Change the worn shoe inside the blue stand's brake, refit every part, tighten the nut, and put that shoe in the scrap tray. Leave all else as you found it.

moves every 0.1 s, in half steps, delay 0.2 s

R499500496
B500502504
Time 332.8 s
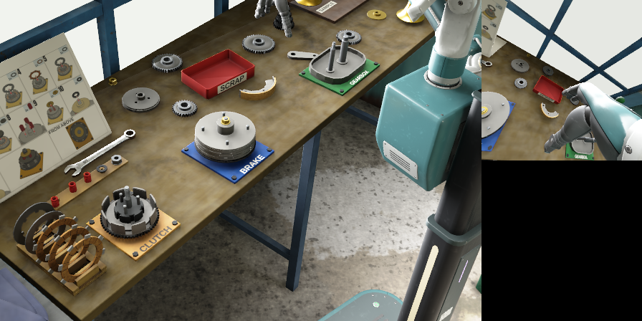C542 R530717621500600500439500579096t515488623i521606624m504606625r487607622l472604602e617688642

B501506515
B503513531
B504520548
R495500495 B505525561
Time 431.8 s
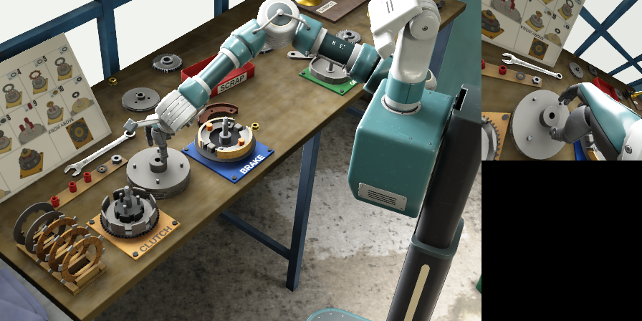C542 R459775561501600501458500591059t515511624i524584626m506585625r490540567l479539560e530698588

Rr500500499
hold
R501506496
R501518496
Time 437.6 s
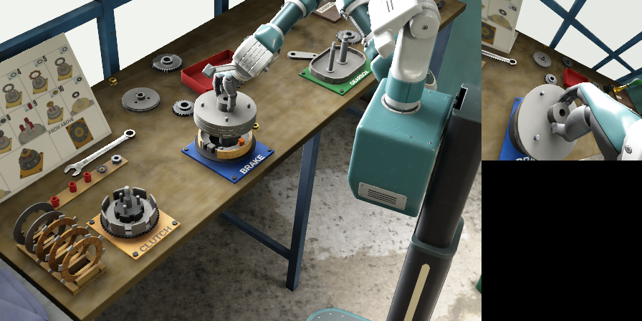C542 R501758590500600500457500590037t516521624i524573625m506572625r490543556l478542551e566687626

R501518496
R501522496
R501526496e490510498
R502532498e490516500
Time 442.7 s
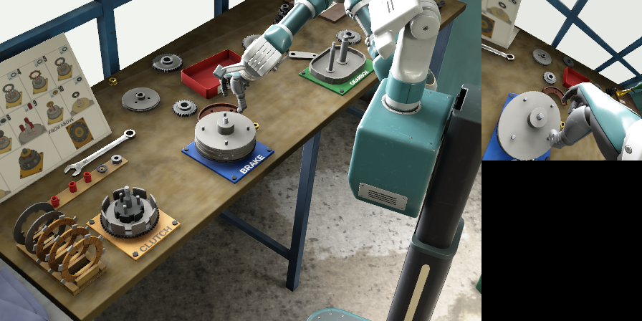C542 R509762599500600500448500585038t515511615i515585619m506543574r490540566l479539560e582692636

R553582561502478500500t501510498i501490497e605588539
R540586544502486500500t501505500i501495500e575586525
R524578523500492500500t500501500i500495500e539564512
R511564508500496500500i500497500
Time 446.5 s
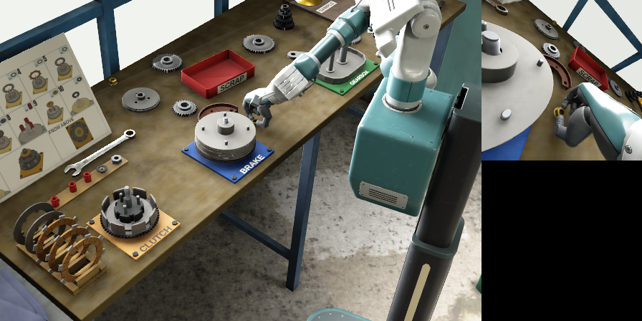C542 R522791616500600499435500576006t518532606i518561608m506543565r490540558l479541552e601714644

R462402454500446498500m500501499r500502499l500501499
R449420439500428498500
R445434434500420500500
R446446432500416500500
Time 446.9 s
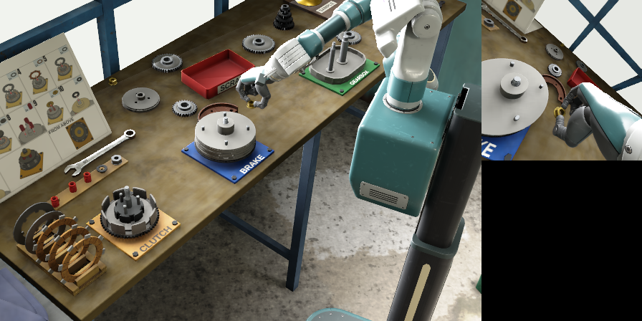C542 R516771609500600500415500553006t518532606i518561608m506544563r490542556l478541551e603706644

R444454432498416500500
R446472432498420500500e461480492
R451492439500428502500e455486491
R469518459500450502500
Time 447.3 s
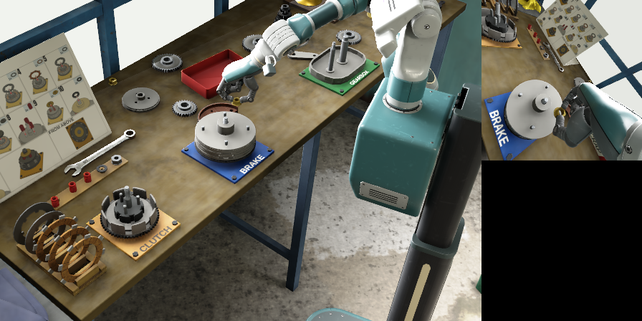C542 R505762595501600500400501498006t518532606i518561608m506544563r490542556l478541551e597702642

R487538481
R501536494498494500500
hold
hold
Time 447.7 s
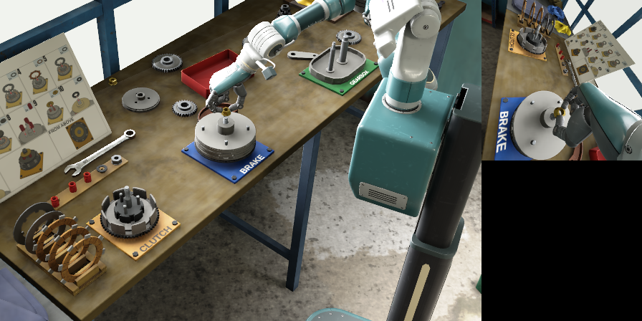C542 R501767590500600500403500476006t518532606i518561608m506544563r490542556l478541551e592703641

hold
R498506500
R497514504
R500518502
R500514498
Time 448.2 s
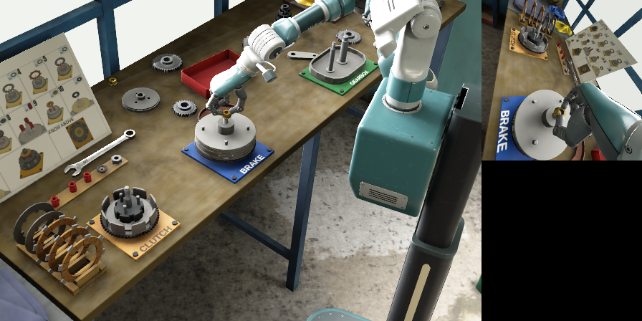C542 R501768590500600500403500475006t518532606i518561608m506544563r490542556l478541551e591704642

R501508496
hold
hold
hold
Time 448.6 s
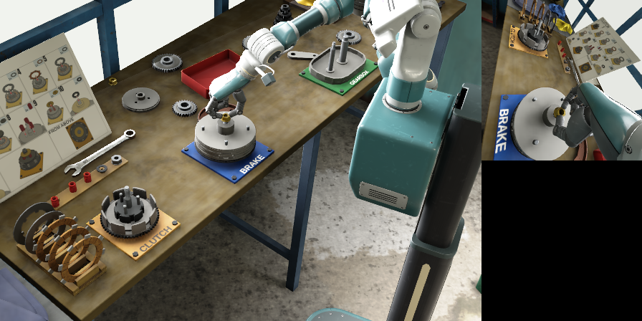C542 R500771591500600500403500475006t518532606i518561608m506544563r490542556l478541551e591705642

R503502496
R503506496
R501508496
R501506496500506500500
R503504496502534500500
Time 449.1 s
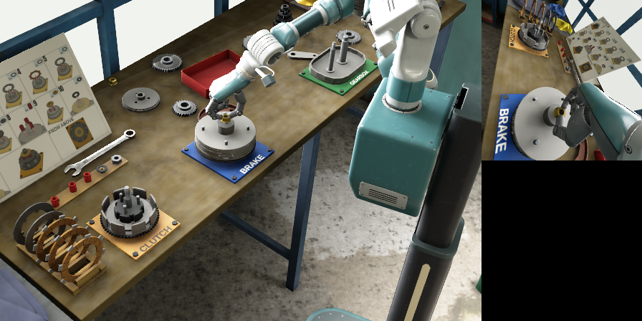C542 R500772591500600500403500476006t518532606i518561608m506544563r490542556l478541551e591705642

R503502494502564500500
R503502494500586500500
R503502496500602500500
R501500496500614500500
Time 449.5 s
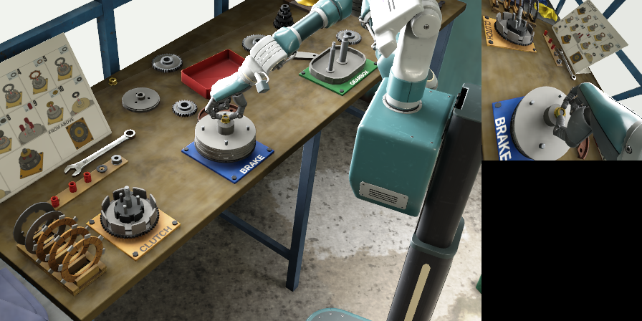C542 R501772591500600500401500512006t517532606i518562608m506544563r490542556l478541551e587705641

R501500496502618500500
R501500496502618500500t500510495i502488493m500501499r500501499e392492446
R499500496502620500500
R499500496500620500500e409478435
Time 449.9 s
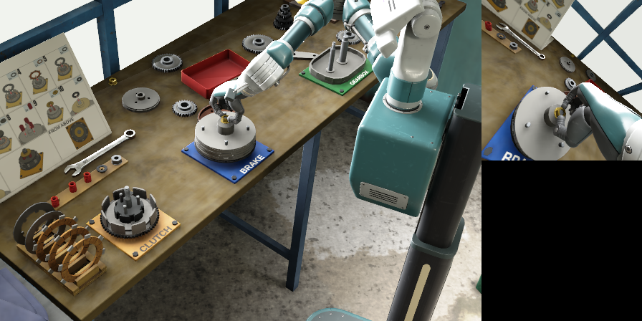C542 R501772591500600499439501579006t517532606i518562608m506545563r490543556l478541551e568703633

R501500496500618500500e421450426
R501500496502618498500e432440422
R501500496502620498500e445470436
R500500498500620500500e459486451
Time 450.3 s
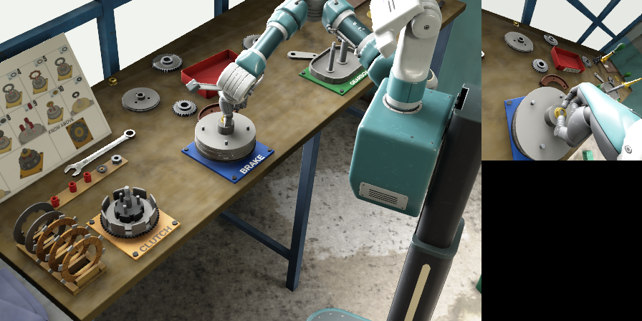C542 R502772590500600500515500599007t516532606i518562608m506545562r490543556l478541551e552696619

R500500498500620500500
R500500498500618500500e479514484
R500500498500618500500
R500500498500618500500
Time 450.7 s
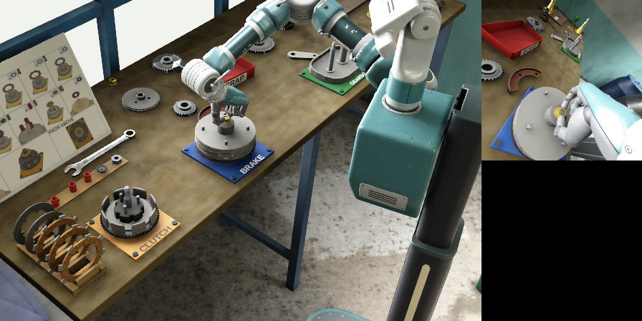C542 R501772589500600500583500556007t516532606i518562608m506545562r490543556l478541551e545696612

R500500498500620500500
R500500498500620500500
R500500498500620502500
R500500498500620502500t503511495
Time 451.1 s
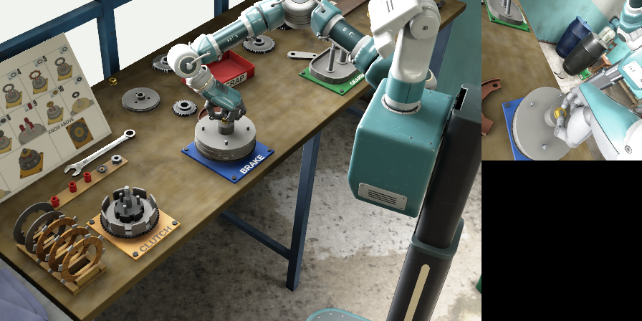C542 R501772589500600501598500478007t516532606i518562608m506545562r490543556l478541551e547700617

R502500498500618502500
R502500498498618500500
R502502498498620500500
R502500498500620502500e589484548
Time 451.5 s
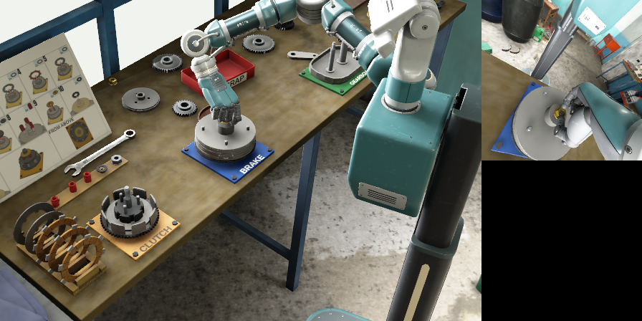C542 R500772589500600501551501414007t516532606i518561608m506545562r490543556l478541551e559701627

R504502499500618502500
R505500497500600502500t501507497i501492496e577488531
R505500497498558500500t500501500i500499500
Rt500499500i500501500
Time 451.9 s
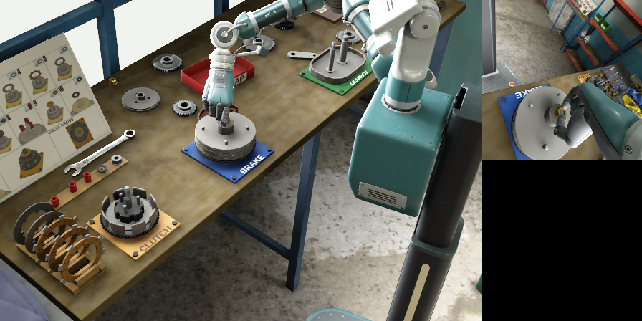C542 R500772590500600501476501403007t516532606i518562608m506545562r490543556l478541551e576698636

Rt501498500i500502500
Rt501497500i500502500
Rt501497500i500503500
R501500496t500495501i499504500
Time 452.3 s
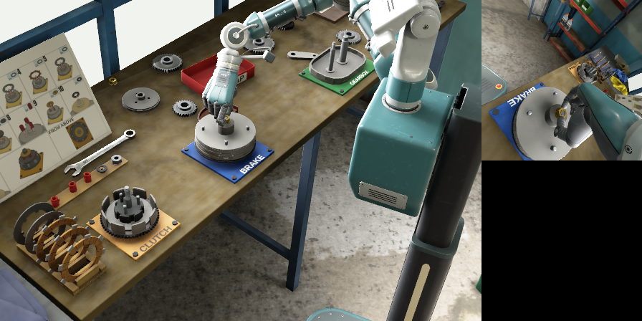C542 R501772590501600500467500405010t516530606i518563608m506545562r490543556l478541551e578698636

Rt500496500
Rt500499500m500499503r500498502l500499501
R500498498500482500500m500498507r500499504l500499503
R500498498502442500500t501501500m500499508r500497505l501497504
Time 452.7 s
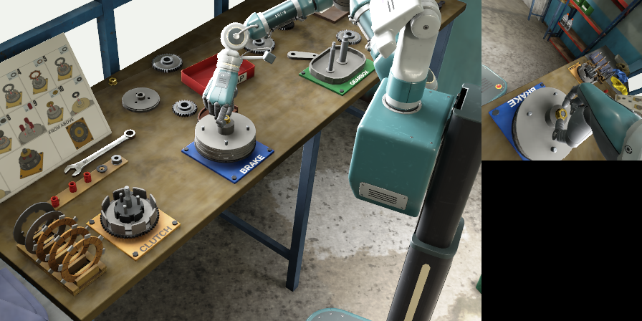C542 R501773589501600500468500405016t516525607i517567608m506545563r490543556l478541551e578698636

R501500496500404500500m500499507r500499506l501499506
R501500496500386500500m500500505l500500504
R503500496500384500500r500500504l500500502
R503498496500384498500m500500502l500500502
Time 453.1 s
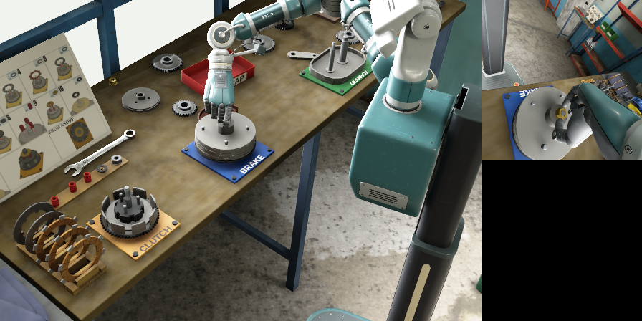C542 R500773589500600500522500402014t517526607i517567608m506543572r490540563l479539557e567703632

R505498497500384498500r500500502
R503498496500384498500l500500502e431500444
R504498499502384498500
R502496498502384500500r500500501
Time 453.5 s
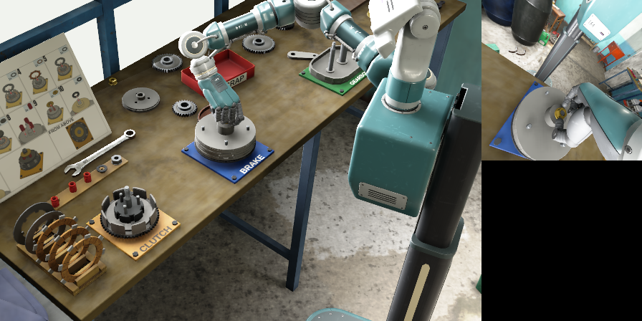C542 R501773589500600499585500448014t517526607i517567608m506543574r490540565l479539559e552705622

R502498498502384500500e469478461
R502498500502384500500e479456461
R502498500502384498500
R502496498500384498500
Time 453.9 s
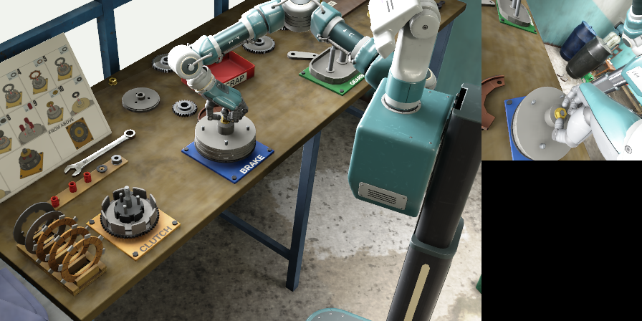C542 R501773590500600500597501526014t517526607i517567608m506543574r490540566l478539560e545699614

R502498500500384500500e514468501
R500498500500384500500
R500498498500384500500
R500500498500384500500
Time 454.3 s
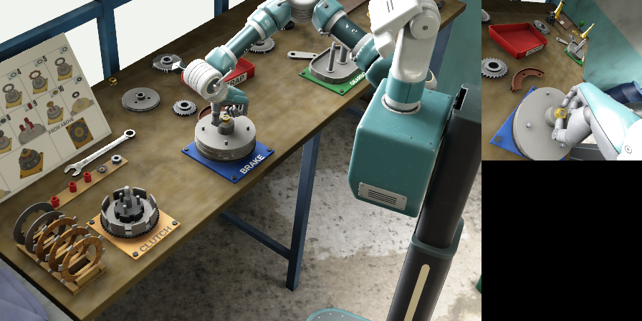C542 R501772590500600500548500588014t517526607i517567608m506543574r490540566l478539560e548692614

R500500500500386500500e558496550
R500500500502386500500
R498498498500384500500
R500498498500384500500
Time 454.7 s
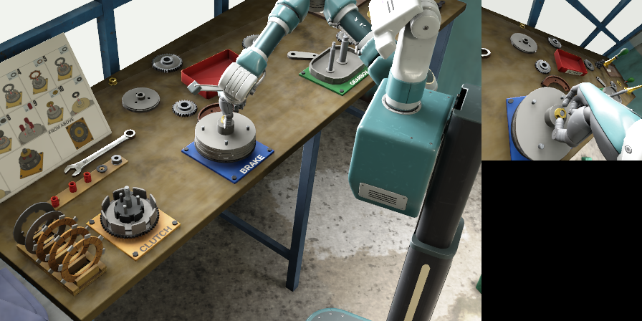C542 R501773591500600500470500595014t517526607i517567608m506543574r490540566l478539560e559690623

R500498498500384500500e602512561
R500500498500386500500
R498498498500390502500t501505500i501495500
R498500500498404502500e570506526
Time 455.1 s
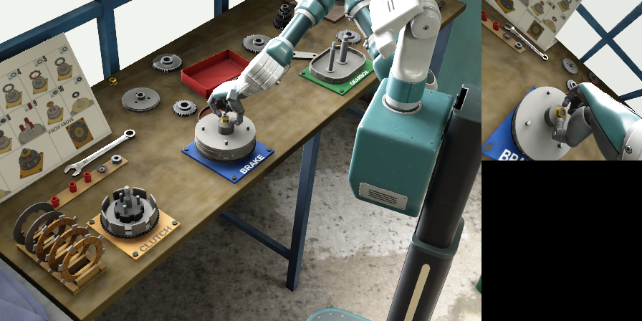C542 R501773590501600500410501544014t517526607i517567608m506543574r490540566l478539560e577692634

R500500500498416500500i501495500
R498498500500436500500i500500499
R498498500500466502500t499500499i500496498
R498498500500492502500t500504497i501493496m500500498r500500497l501500498
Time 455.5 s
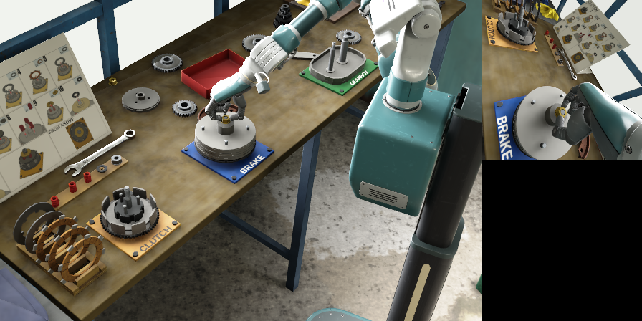C542 R501772590501600500401501485008t518531607i518563608m506543574r490540566l478539560e588692638

R500498498500504500500t501509495i502489495m500500497e503514505
R500500498500506500500m500500497l501500497e505520507
R502500498500506500500t501511496i502488495m500500497r500500497l501500497e505518507
R503500496500518500500m500500497e500524508
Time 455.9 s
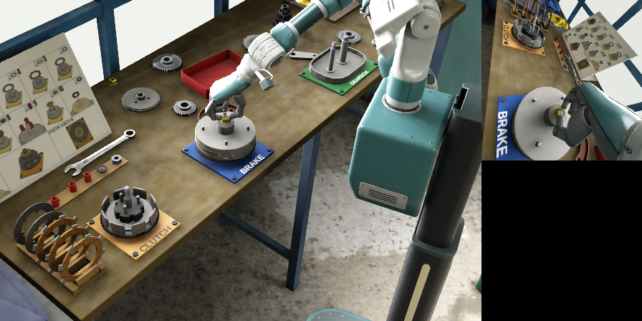C542 R500772591500600500401500483006t518531606i518561607m506543571r491540563l479539558e589694638

R503500496500550500500m500500497r500500497l500500498e490544510
R503502496500578500500m500500497r499500497l500500498e469542504
R503502496500598500500m500500497l500500498
R501500496500610500500m500500497r500501497l500501498
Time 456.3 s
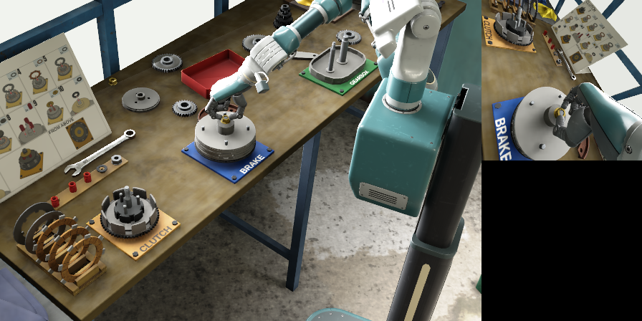C542 R501772591500600500401500513006t518532606i518561608m506543567r490540560l479539555e586701640

R501500496500616500500
R501502496502618500500m500501498r500501498l500501498e394488447
R501502496502618500500e398482437
R499502496502618500500
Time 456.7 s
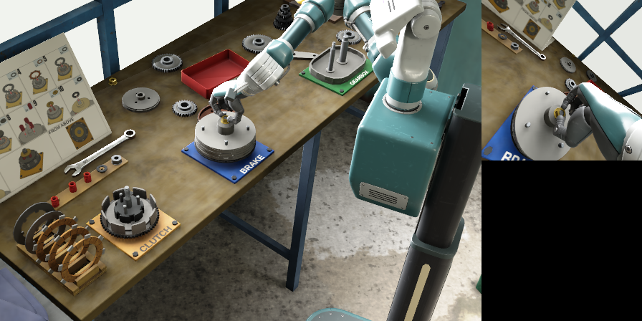C542 R501772591500600499438501578006t518531607i518561608m506543564r490541557l479540552e568700632

R499502496500618500500i502488493m500501499r500501499l500501499e421486436
R498502498500618498500e433480436
R498502498502618498500e444478440
R498502498502618498500r499502499e456494453
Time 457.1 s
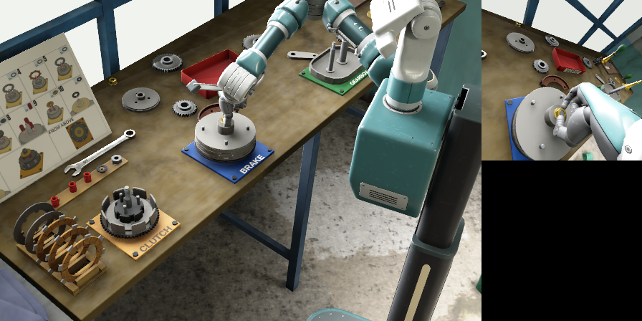C542 R501772590500600499514501599007t517531607i518561608m506545563r490542556l478541551e552696620

R498502498500618500500e467508469
R498502498500618500500
R498502498500618500500
R498502498502618500500
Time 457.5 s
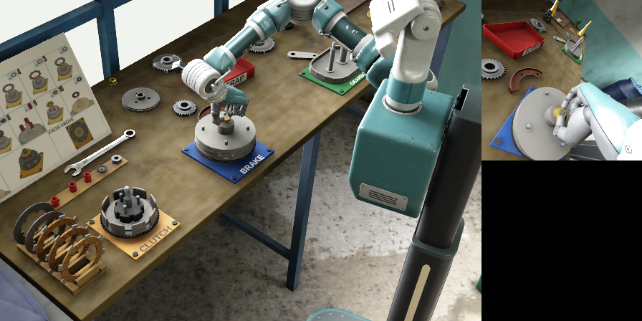C542 R501772590500600500581500559007t517532606i518561608m506545563r490543555l478542551e545697613

R498502498502618500500e511520518
R498502498500618502500
R498502498500618502500
R498502500500618502500
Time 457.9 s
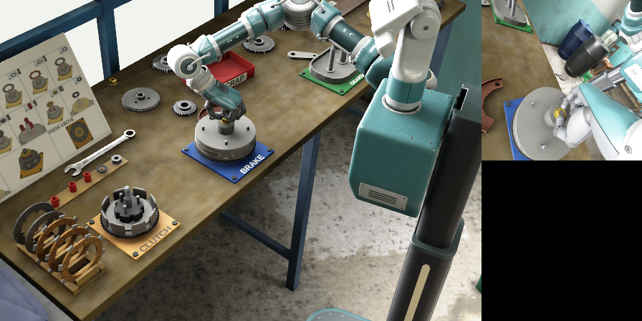C542 R501772589500600500598500482007t517532606i518561608m506545563r490543555l478542551e547701617

R498502500500618500500e558502550
R498502500500618500500
R498504500500620500500
R498504500500620502500
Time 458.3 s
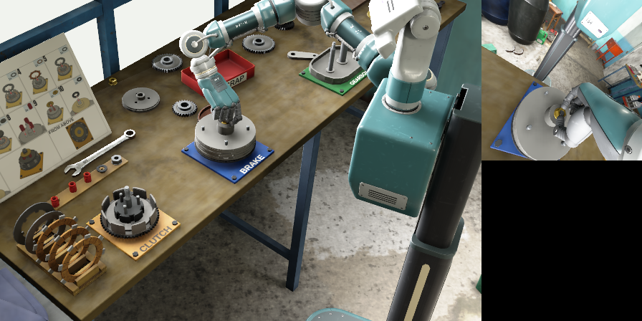C542 R500772589500600500555500417007t518531606i518561608m506545563r490543555l478542551e558701626

R500504500500618502500
R500502500500614502500t501509496i502489494e587482535
R500502498500580500500t501504499i501495498
Rt500499500i500501500
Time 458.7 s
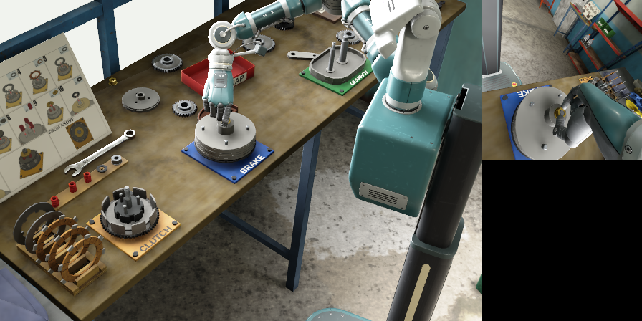C542 R500772590500600500478500402007t518531606i518561608m506545563r490543555l478542551e576698635

hold
Rt500498500i500502500
Rt500497500i500503500
Rt499495500i499505500m500500501
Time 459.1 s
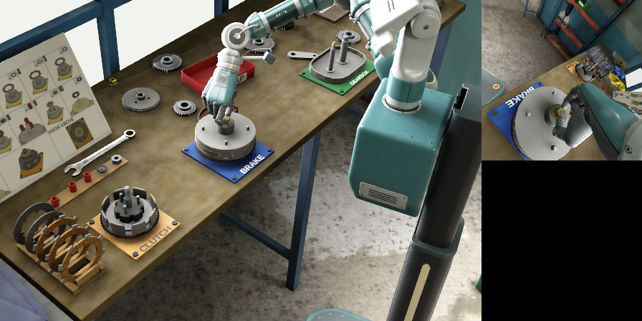C542 R500773590501600500463500407008t518530606i518562608m506545563r490543555l478542551e579697636

Rt499495500m500499505r500499502l500499501
Rt499498500m500498507r500498506l501498505
R500500498500484500500m500498508r500498504l500499504
R500500498500442500500t500501500m500500506r500498506l501499506
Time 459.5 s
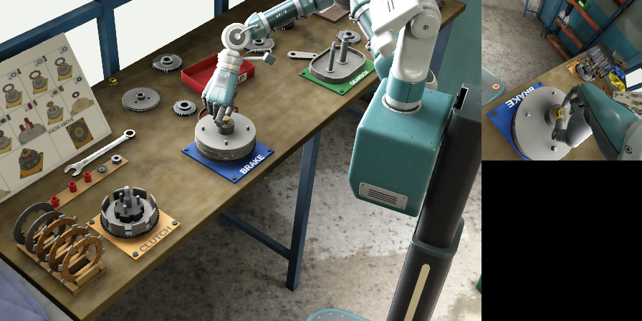C542 R500773590500600500463500407016t517525606i517567608m506544567r490542558l478540552e579697636

R501500496500404500500m500501504r500499505
R501498494500386500500r500499505l501499504
R501498494500384500500r500500502
R503498496500384498500m500500501r500500501
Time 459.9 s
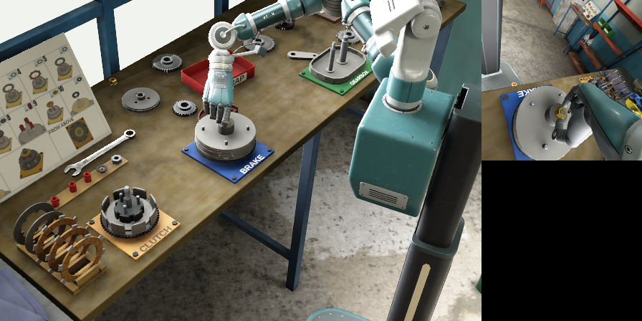C542 R500773590500600500517500402015t517526606i517567608m506544573r490540565l479539558e567702633

R505498497500384498500r500500501
R504498499500384498500e429500444
R502498498502384498500
R502498498502384500500
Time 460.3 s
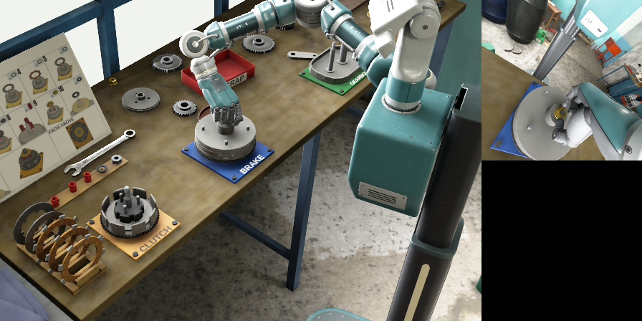C542 R501773589500600499583500444015t517526606i517567608m506544574r490540566l479539559e552704623

R502498498502384500500
R502496498502384500500e477462461
R502496498502384498500
R502496498502384498500e500458482
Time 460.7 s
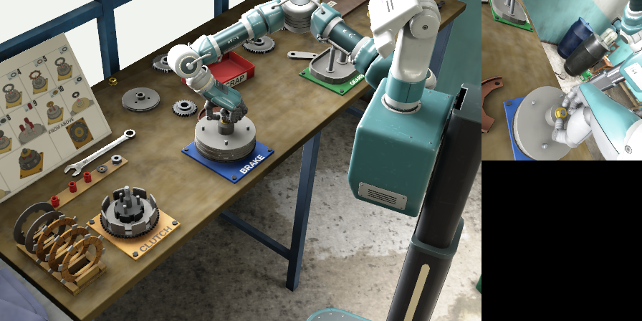C542 R501773590500600499598501521015t517526606i517567608m506544574r490540566l479539559e545701615

R502500500500386498500
R500500500500386500500
R500500500500386500500e533472521
R500498498500384500500
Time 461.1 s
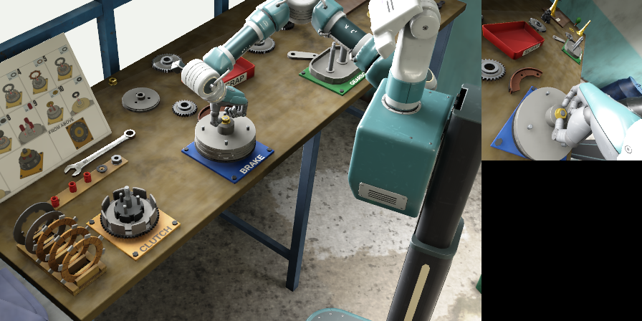C542 R501773590500600500553500585015t517526606i517567608m506544574r490540566l479539559e547694614

R502498498500384500500e554488545
R502498498500386500500
R500498500500386500500
R498500498500386500500
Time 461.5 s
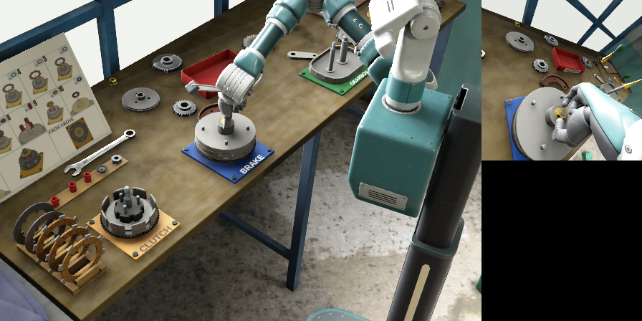C542 R501773590500600499475501597015t517526606i517567608m506544574r490540566l479539559e558690622

R498498498500386500500
R500498498500386500500e602516554
R500500500500390502500t501504500i501495500
R500500498500400502500t501505500e579510532
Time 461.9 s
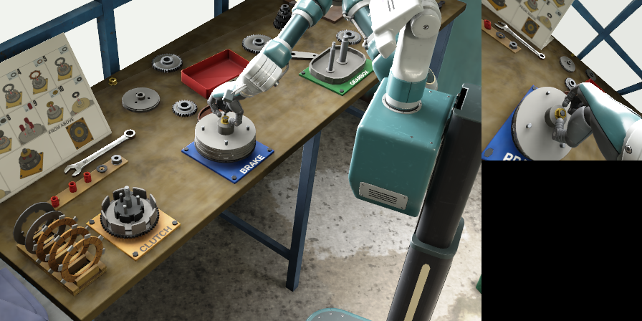C542 R501773590501600500413501550015t517526606i517567608m506544574r490540566l479539559e576692633

R500500500500412500500i501495500e552494514
R498498500500436500500t500503500i500500499
R498498500498470502500i500500499
Rt500497499i500498499e509514506
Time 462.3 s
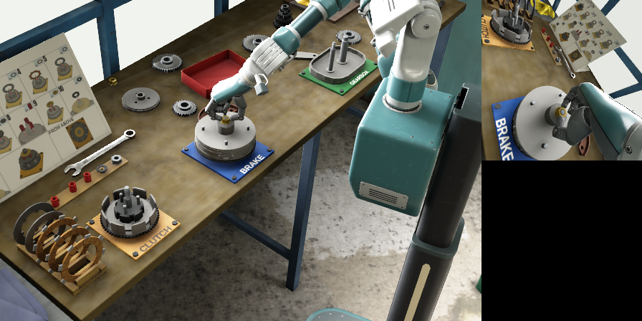C542 R501773591501600501400501491008t518531606i518563608m506544574r490540566l479539559e587692637

R500498498500504500500t500502498i501494498m500500499r500500499l500500499e505520507
R498500498500506500500t501507496i502490496m500500497r500500497l501500497e501520506
R500500498500508500500t501510496i502489495e503520507
R503500496500526500500m500500497r500500497e498532510
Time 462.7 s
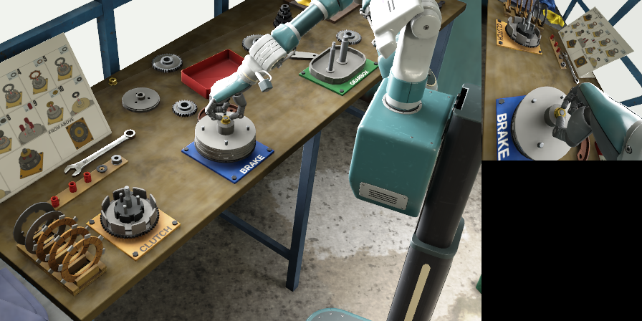C542 R500773591500600500401500489007t517531605i519561607m506544573r490540565l479539558e588694638

R503502496500560500500t501511496i502488494m500500497r500500497l501500497e478548508
R503502496500590500500m500500497
R501502496500608500500m500500497r500500497
R499502496500616500500m500500497r500501497l500500498
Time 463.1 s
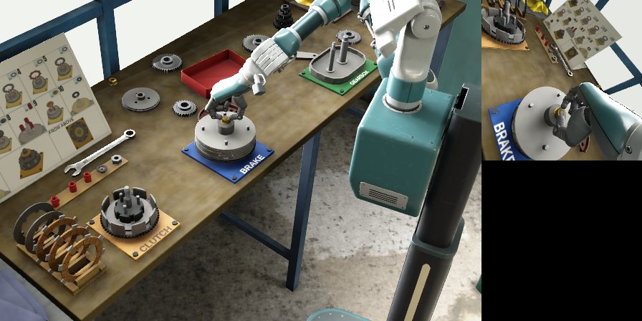C542 R501772591500600499403500524006t518532606i520561608m506544569r490540561l479539555e584701639

R499502496502618500500
R499502496502618498500m500500497r500501498l500501498e395490441
R498502498502618498500e404490437
R498502498502618500500m500500497r500501498e418496439
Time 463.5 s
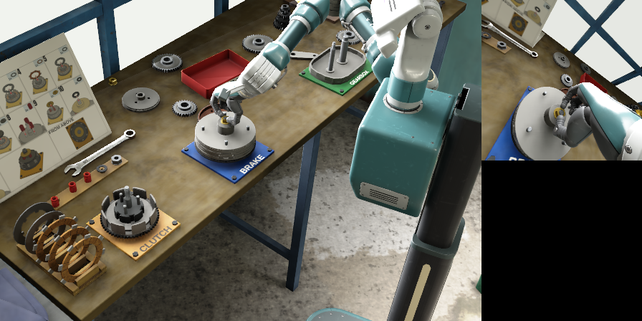C542 R501772590500600499450501586006t518532606i520561608m506544566r490541558l479539553e564699630

R498502498502618500500e430494442
R498502498500618500500m500501498l500501499
R498502498500618498500
R498504498500618498500r499501499
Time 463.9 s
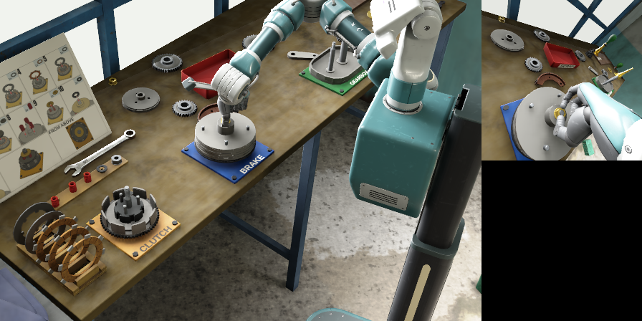C542 R501772590499600500528500596006t517532606i520561608m506544563r490541557l479540552e550698619

R498504498500618500500
R498504498500618500500
R498504498500618500500
R498504498500618500500e508522514
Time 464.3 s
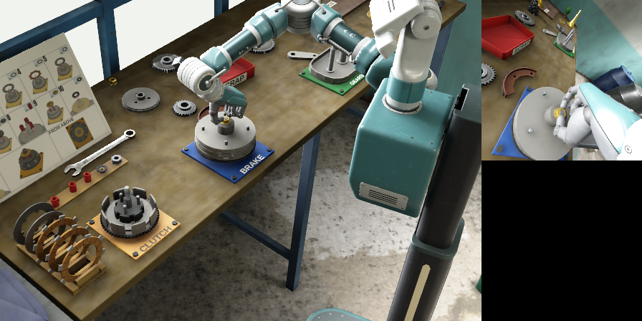C542 R501772589500600500589501546006t517532606i520561608m506545562r490542556l478541551e546705616

R498504500500618500500
R498504500500618500500
R498504500500618500500
R498504500502618500500
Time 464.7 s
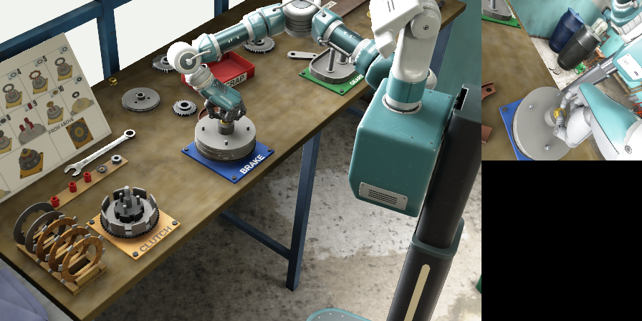C542 R501772589500600500595500468006t517532606i520561608m506545562r490542556l478541551e549709621

R498506500500618500500e569500552
R498506500500618502500
R498506500500618502500
R498506500500618502500
